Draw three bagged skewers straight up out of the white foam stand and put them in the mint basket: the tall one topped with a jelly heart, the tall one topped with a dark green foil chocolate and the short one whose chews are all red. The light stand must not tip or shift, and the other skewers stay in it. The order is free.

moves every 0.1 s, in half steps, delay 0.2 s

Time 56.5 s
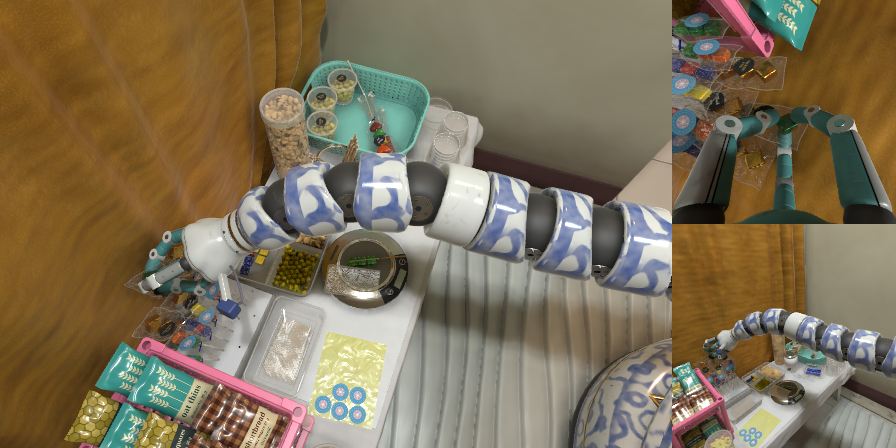C563 R431663309416549478446421531018t500485646i516508646m485509647e556635315

R500490500
R500486500
R500486500
R498484500
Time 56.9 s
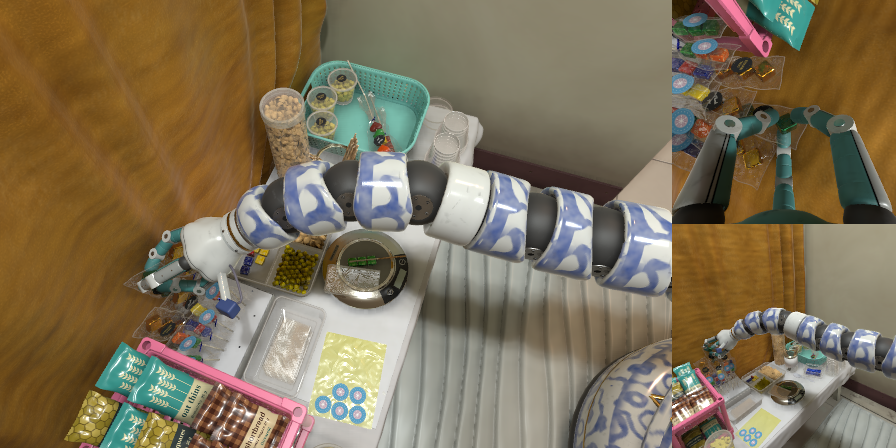C563 R431662309416549478446421531018t500485646i516508645m484508647e556634315

R498486500
R500488500
hold
hold
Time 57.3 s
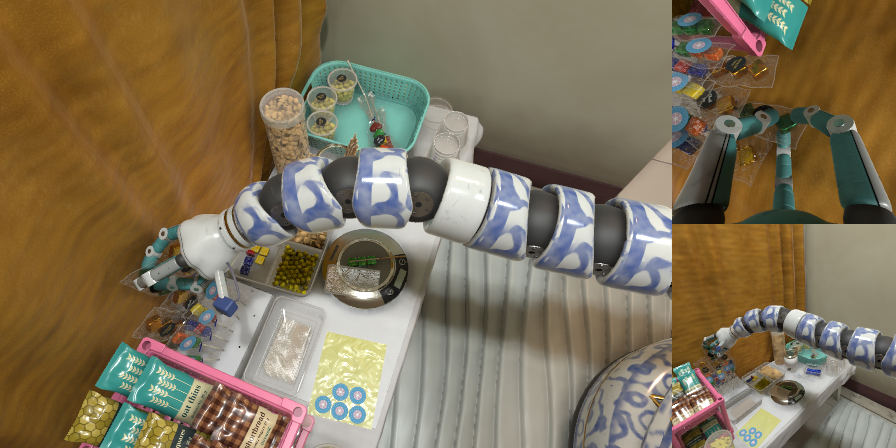C563 R431660309416549478446421531018t500485646i516508645m484508647e556632315

hold
R500494502i497501500m507495496
R500490500t500503499m508495496
R498486500
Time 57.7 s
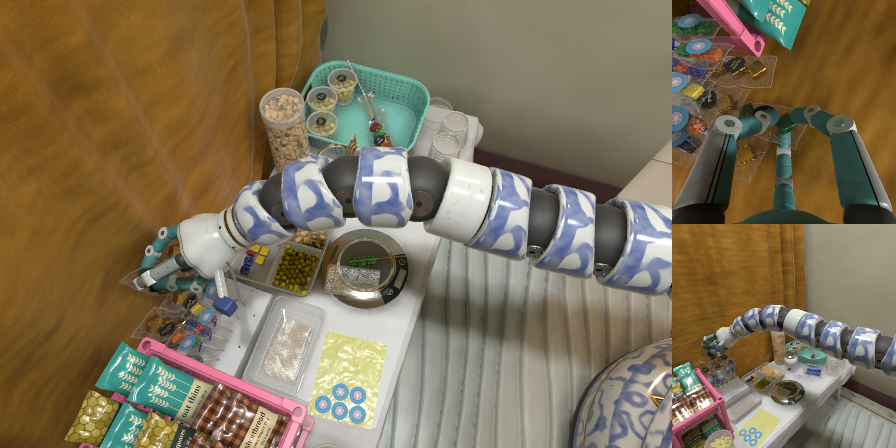C563 R431660309416549478446421531018t500485646i516508646m484508647e556632315

R498484500i497501499
R498484500
R500484500
R500482500
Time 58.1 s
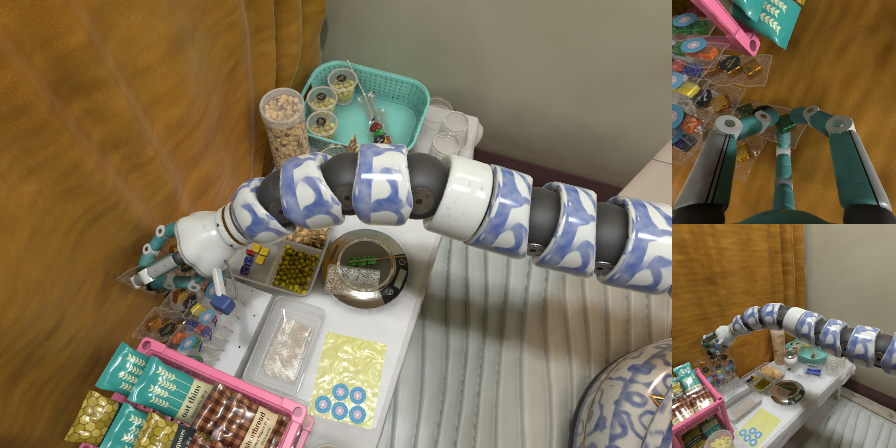C563 R430658309416549478446421531017t500484646i515508646m485508647e555630315

R500482500
R498482500
R498482500
R500484500
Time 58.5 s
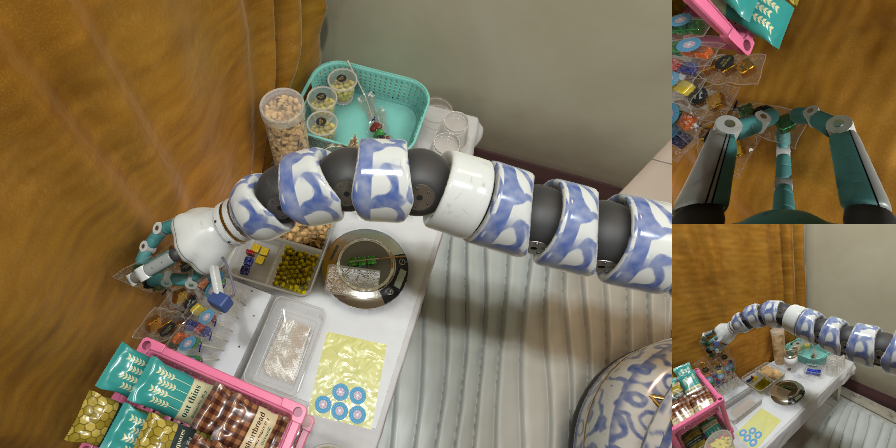C563 R430655308416549478446421531017t500484646i515508646m485508647e555629314

R500484500
R502480500500500502500
R501472498
R503456497501500504500
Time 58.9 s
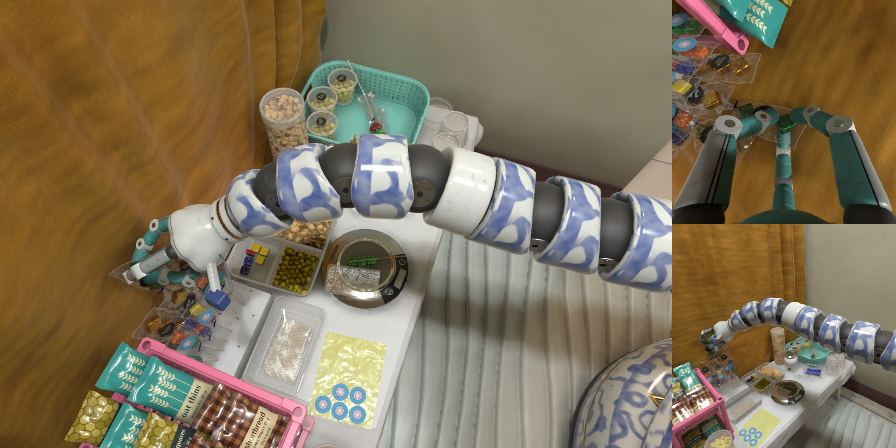C563 R430652308415549478447421531017t500485646i515508646m485508647e555627314

R502436493e500470492
R504418491503500505500e500462485
R503406489504500507500e500456484
R503398489504500507500e501454487
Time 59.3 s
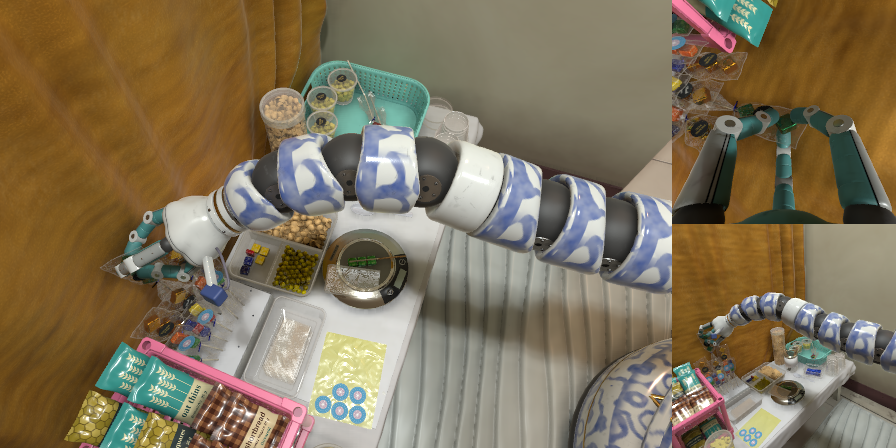C563 R430644308415547478448420530017t500485646i515508646m485508647e555623313

R504396493502500510500e503454489
R504394491502500510500e500452485
R506394490502500510500
R505402488
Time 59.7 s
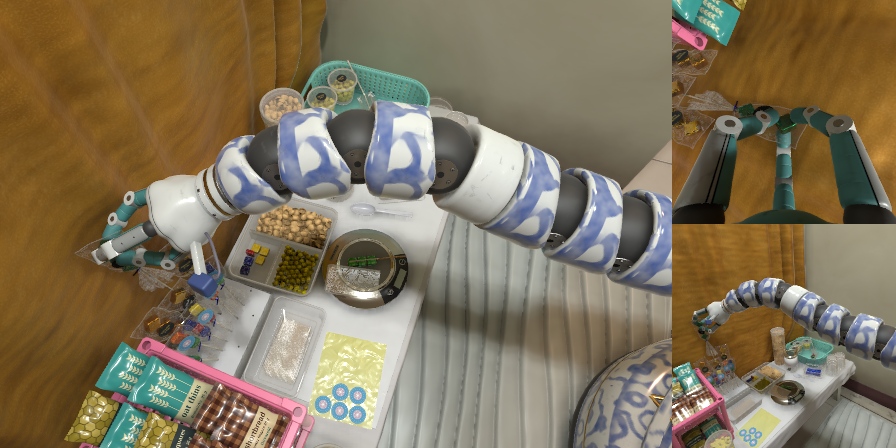C563 R431627306412543479452417529017t500485646i515508646m485508647e556616311

R504412491501500506500
R503430495
R501448498501500504500
R502468500
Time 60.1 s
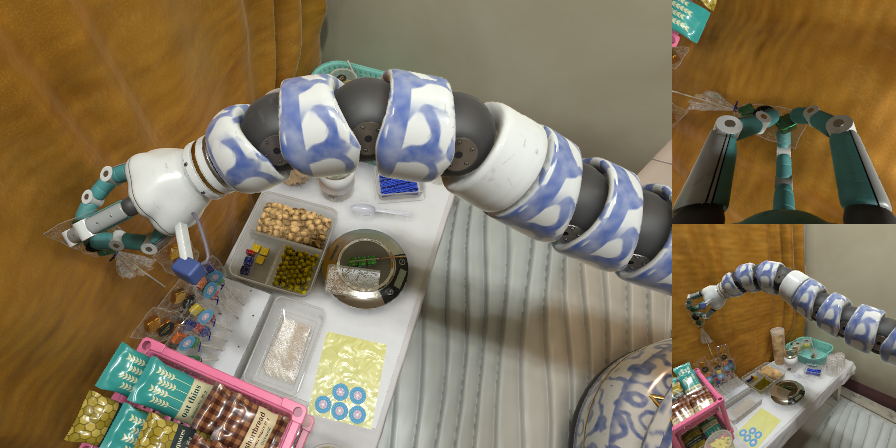C563 R431612304411541479455415528017t500485646i515508646m485508647e556608309

hold
hold
R500498500
hold
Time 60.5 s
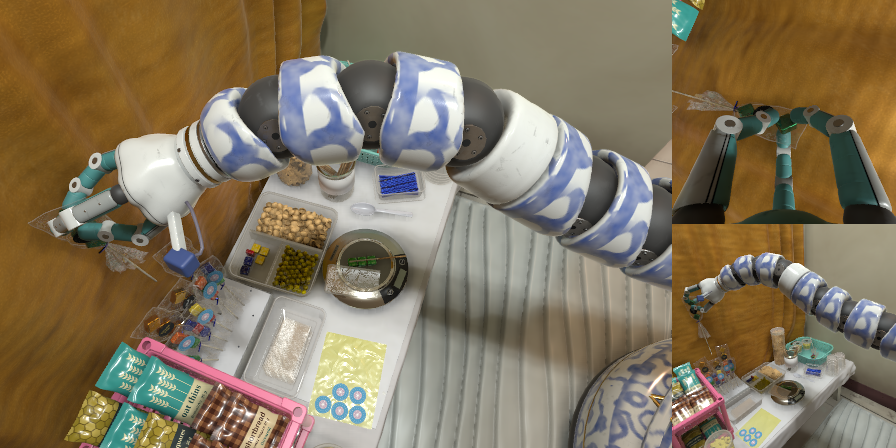C563 R431608304411540479456415528017t500485646i515508646m485508647e556605309

hold
R510494498t499505498i495500499m511493495
R523488494t499506497i494500498m511493494
R545478491
R565474488m510494495
R583482494502498500500
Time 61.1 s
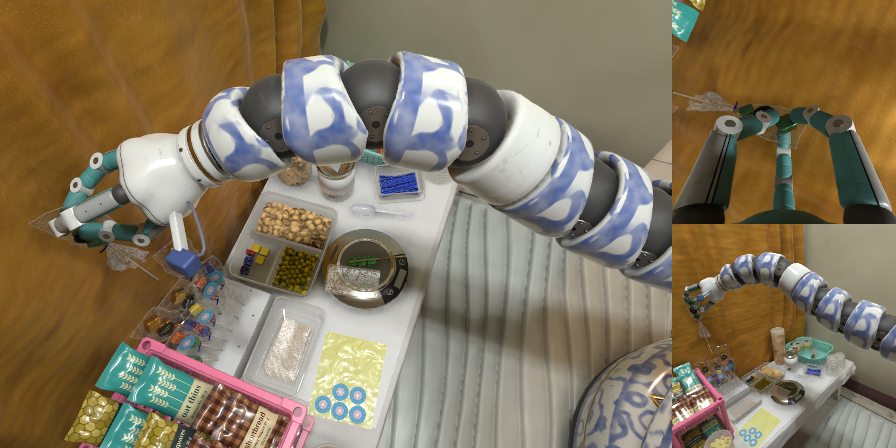C563 R433607304410540480456415528016t500485646i515508646m485508647e557608309

R593498501504498499500
R602514520512494499500
R606538545530488497500
R607552574549482496500
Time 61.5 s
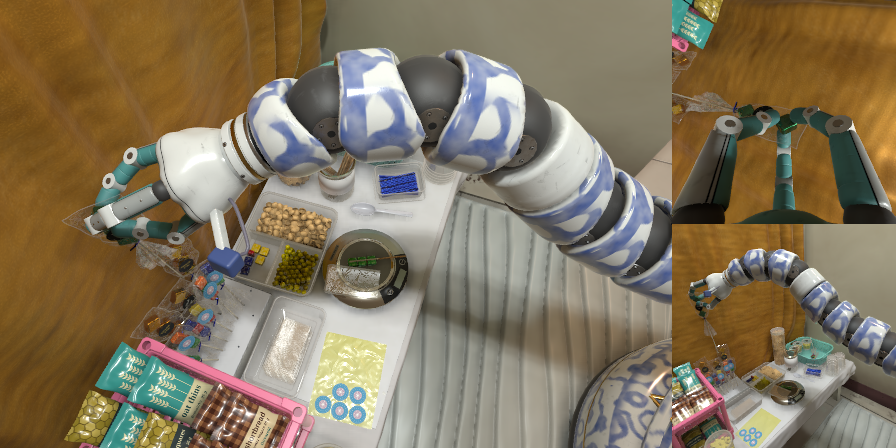C563 R447604304410540480456414527016t500486646i515508646m485508647e564618313

R601566590563476495500
R593562592569474495500
R587566590573472494500
R581558585575472494500e557532572
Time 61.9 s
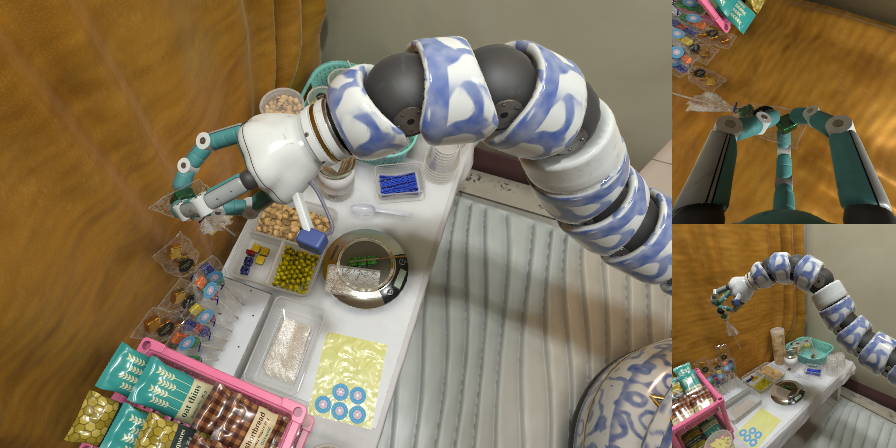C563 R463612314413546483454411499016t500486646i515508646m485508647e573628327

R579560583575472494500e556528568
R579558583575472494500e563530569
R580560587573472494500
R581566591573474494500
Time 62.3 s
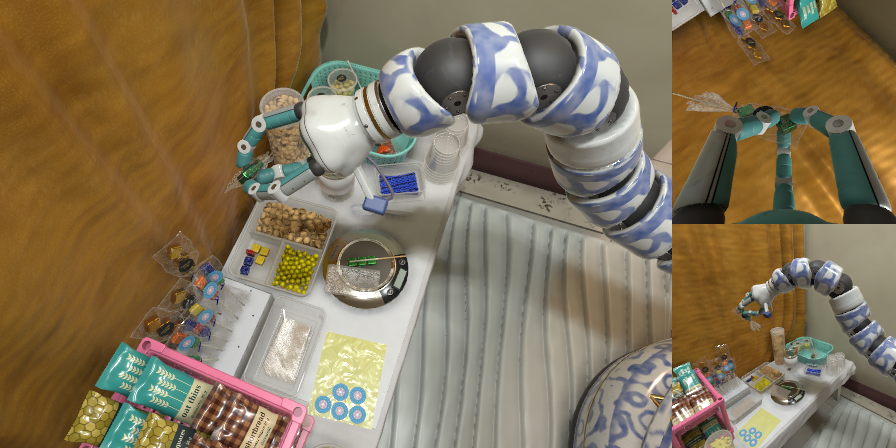C563 R476622328415552491456421457016t500486646i515508646m485508647e582634339

R585576600571474495500
R587586608566476492500
R585592617561482487500t499504498m509493495
R580598620559490479500
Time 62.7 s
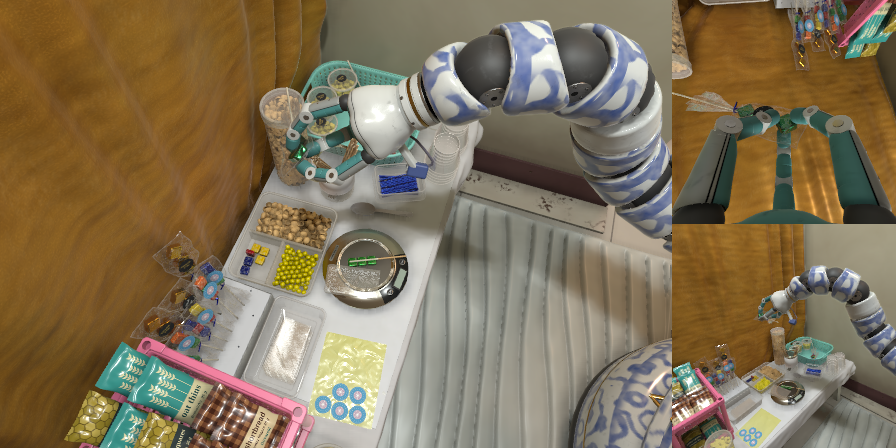C563 R490632343417556501463446425016t500486646i515508646m485508647e595642351

R569598617561494470500
R561598612565498465500
R553596604567498464500
R549590603569500464500
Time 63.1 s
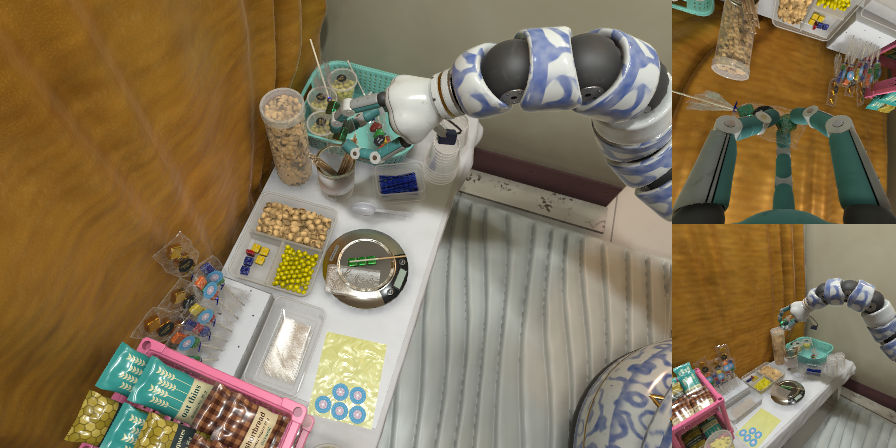C563 R502648363423562516464479409016t500485646i515508646m485508647e607648358

R546592602569500464500
R546598602567500464500
R545604604562500466500
R540610601551498466500
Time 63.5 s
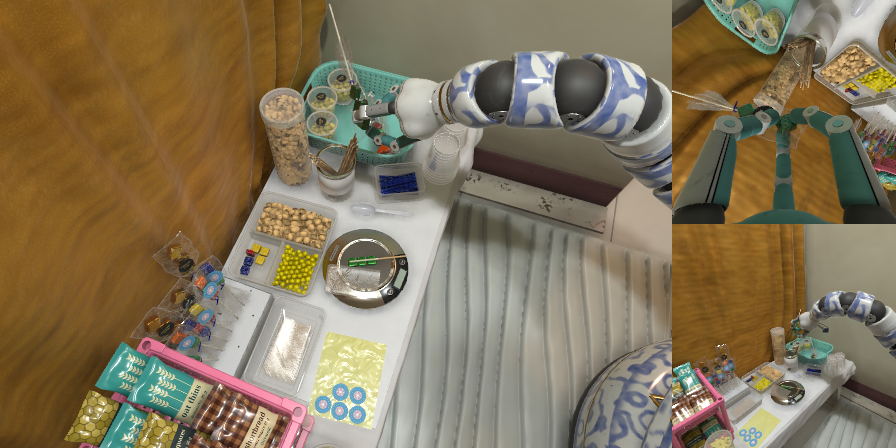C563 R510664380435565540465521409016t500485646i515508646m485508647e613652357

R532608593533494459500
R523608583514494449500
R513600567502492442500
R503600553495492437500
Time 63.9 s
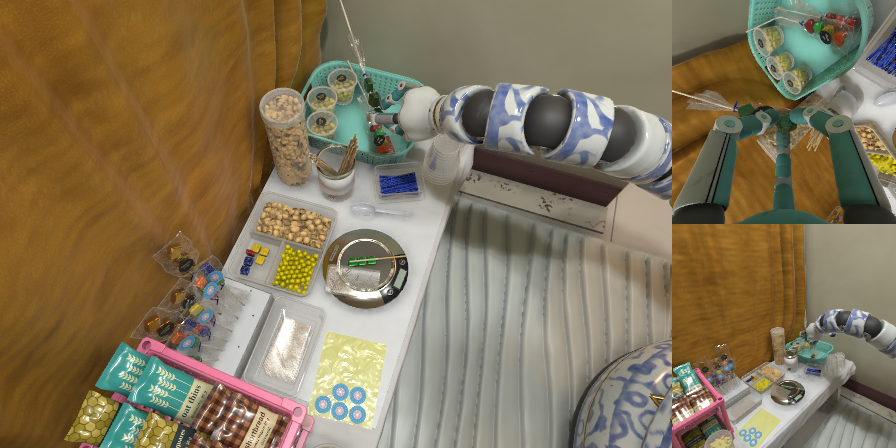C563 R517681397448565556474550417016t500485646i515508646m485508647e615659355

R499592535494494442500e378532459
R495584520493494448500e383530459
R494572510494496458500e398518464
R491554506495496464500e416494459
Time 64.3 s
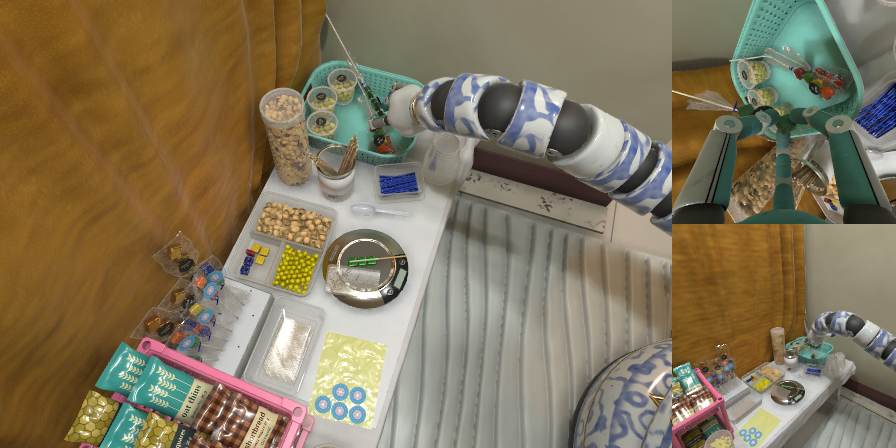C563 R519697406468579553494554416016t500485646i515508646m485508647e600661349

R496546501498496474500e439486464
R500540498498498482500e463492474
R500528498499498490500
hold
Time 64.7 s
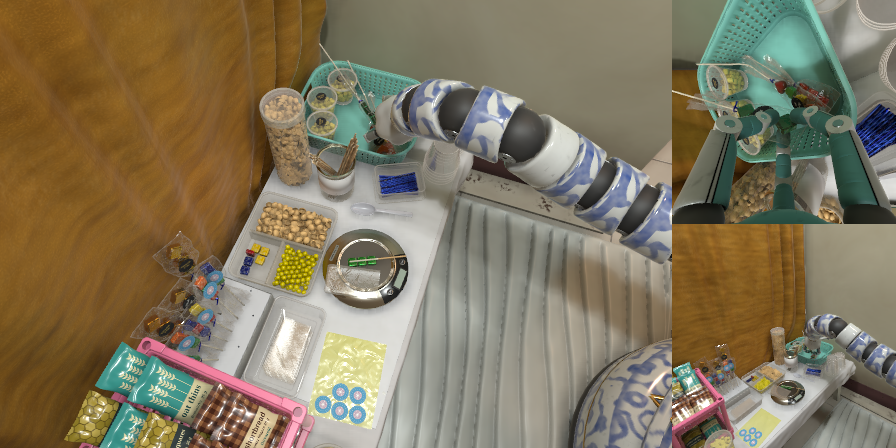C563 R518706407482585550506552415016t500485646i515508646m485508647e589660344

R500506498500500498500
R500502498
hold
hold
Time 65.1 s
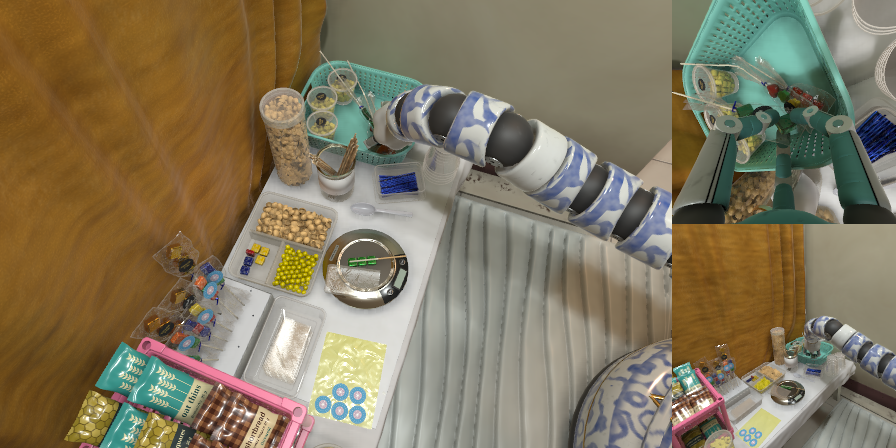C563 R518708407484585550508551414016t500485646i515508646m485508647e587660343

hold
Rt499504499i495500499m508495496
Rt500501500i498500500m503498499
Rt500499500i501500500m499500500
Rt500497500i503502500m498501500
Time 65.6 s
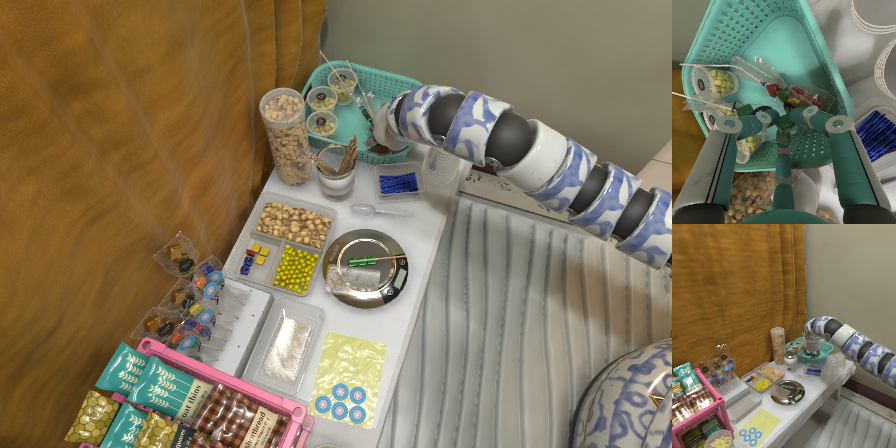C563 R518708407484585549508551414017t500485646i515508646m485508647e587660343

Rt500495500i505503500m496502500
Rt500493500i506504500m496503499
Ri503502500
hold
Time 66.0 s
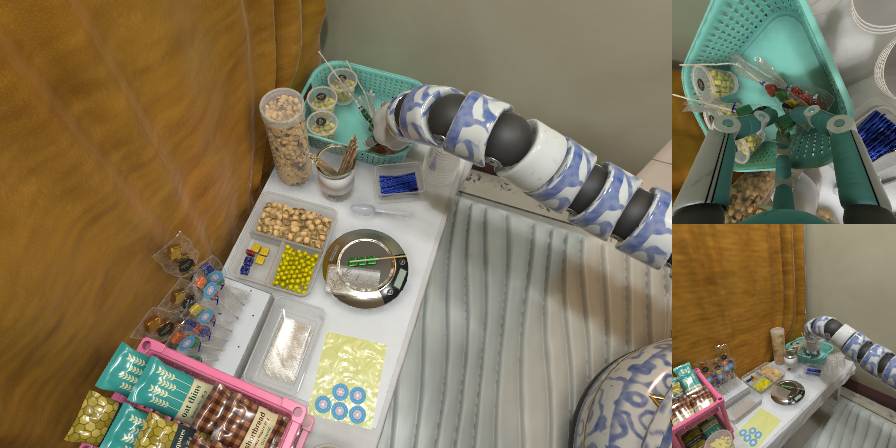C563 R518709407484585549508551414024t500481646i518510646m481510647e587660343

Rm500501500
hold
hold
Ri500500501
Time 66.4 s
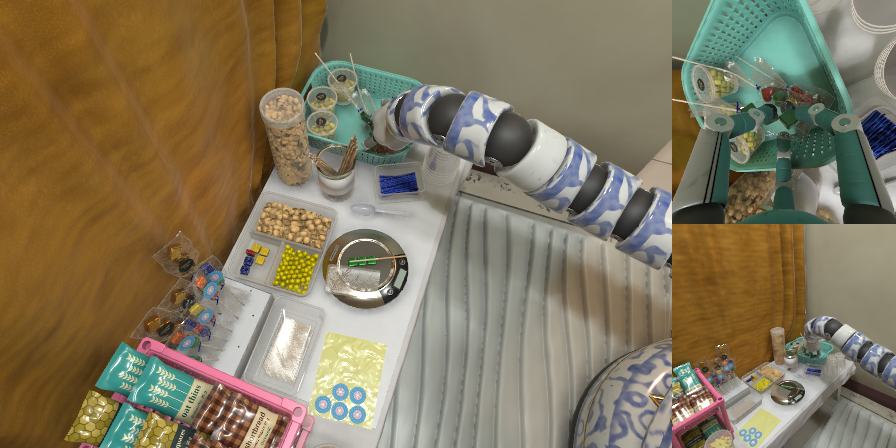C563 R518709407484585549508551414031t500477646i520511646m479512647e587660343

R500500500t500494501i505503501m496503500
R500492500t500493500i506504500m494503500
R500482500t500494500m495503500
R500462500t500497500i503502500
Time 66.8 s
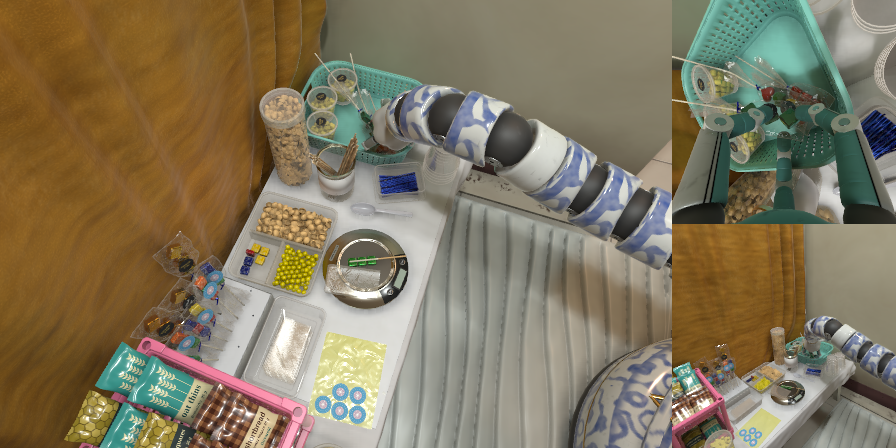C563 R518708407484585549508551414035t500474647i522512647m478513647e587660343

R501446498
R502430491506500507500
R502422485511500518500
R503422479518500529500
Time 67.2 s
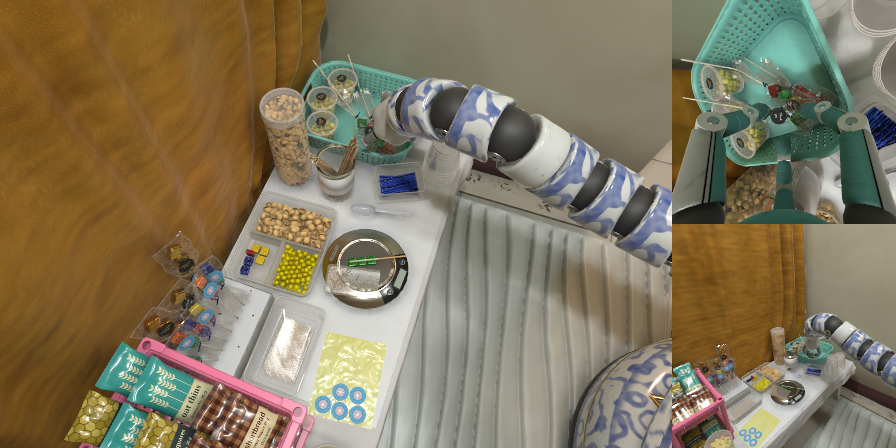C563 R518702407484585550508551414044t500470647i526515647m474515647e587657344

R504428476519500536500
R505434472522500538500
R507434469522500540500
R504436468520500540500
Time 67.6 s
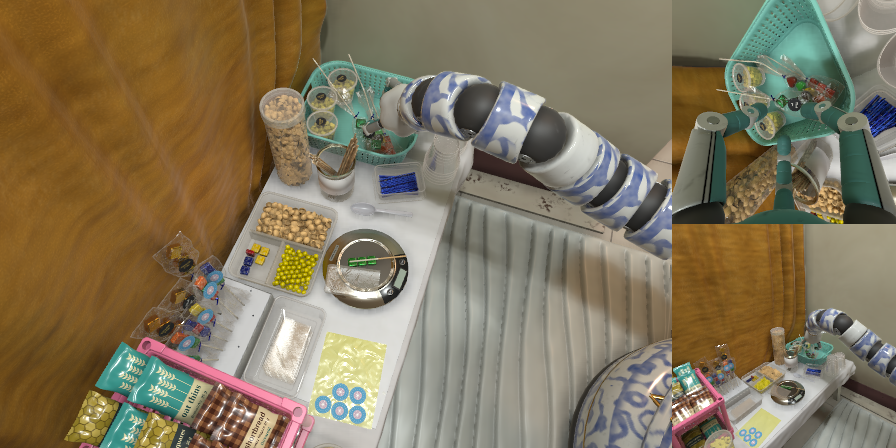C563 R518689404471577557499560420044t500470647i526515647m474515647e598661347

R504446474516498531500e554520511
R504460483512500522500e537508507
R501476489
R500488494
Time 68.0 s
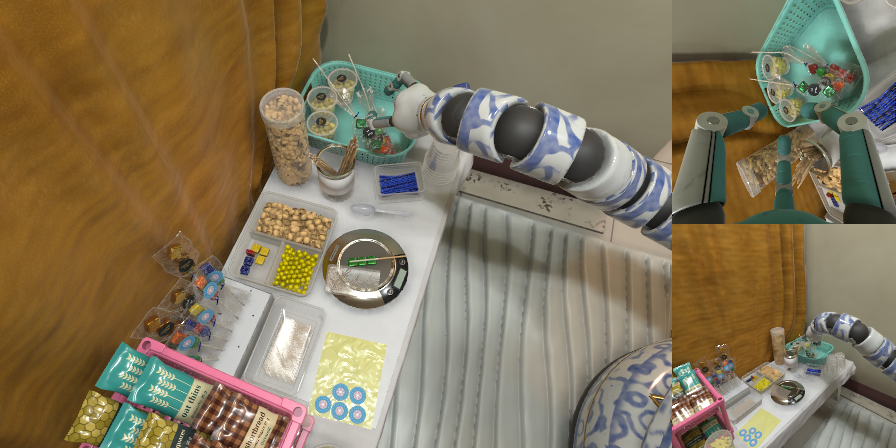C563 R519679400457563565487567427044t500470647i526515647m474515647e607665349

hold
hold
hold
hold
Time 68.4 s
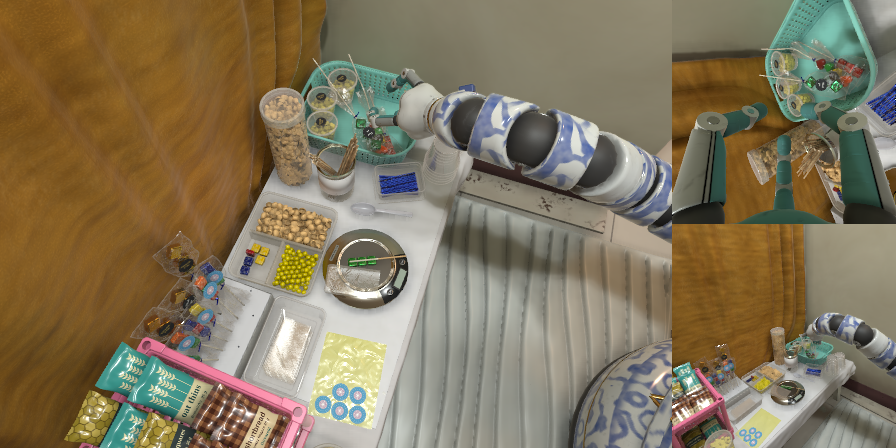C563 R519677399455560566484568428044t500470647i526515647m474515647e608665349

hold
hold
hold
hold
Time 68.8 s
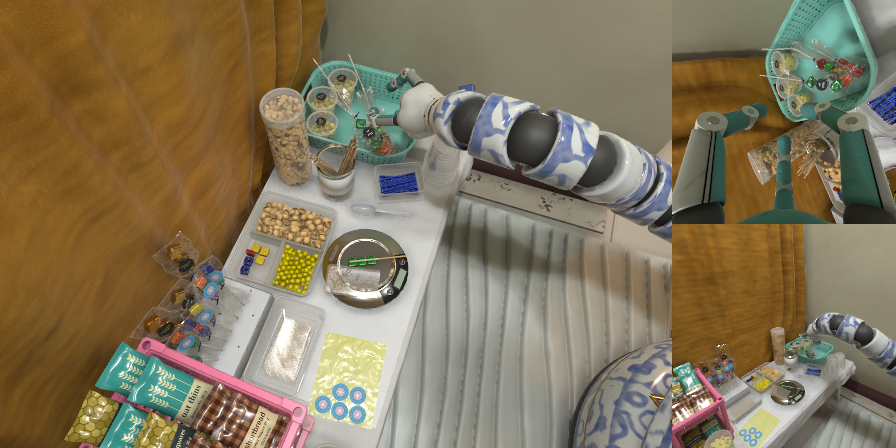C563 R519677399455560566484568428044t500470647i526515647m474515647e608665349

hold
hold
hold
hold
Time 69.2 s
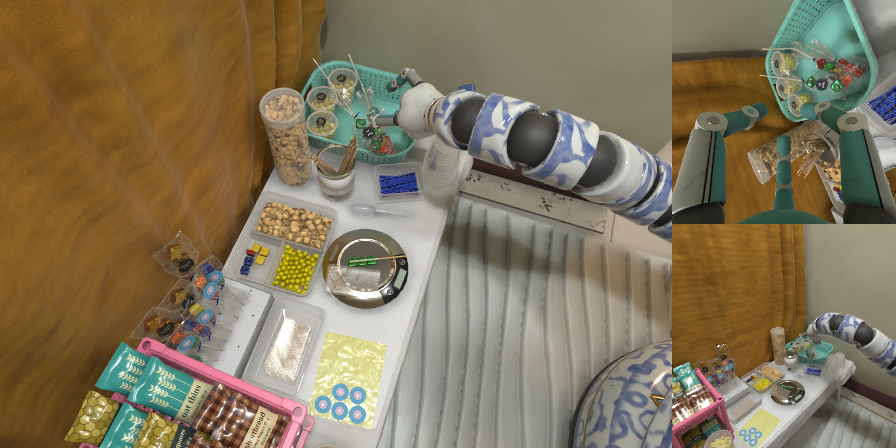C563 R519677399455560566484568428044t500470647i526515647m474515647e608665349

done
